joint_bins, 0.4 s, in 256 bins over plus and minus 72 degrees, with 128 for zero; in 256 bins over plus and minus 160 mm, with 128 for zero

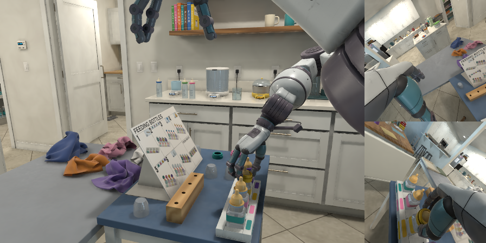R joints 119 61 -116 131 44 -39 42, 586 -130 115, 14 -1 -99, 67 74 9, 47, tips 21 22 153, 30 89 155, 5 90 154. L joints 121 46 -56 104 72 -105 49, 716 213 568, 0 0 -100, -100 0 0, 119, tips 22 14 152, 30 -130 154, 6 -130 154. Torso joints 463. Base. Camera 529 785 535, 29 -93 -25, -96 -29 -2

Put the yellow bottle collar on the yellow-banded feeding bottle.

133 125 124 122 152 131 116 69 128 128 128 128 128 128 128 128 128 128 128 128 128 128 128 128 255 128 128 128 128 128 128 128 128 128 128 128 128 128
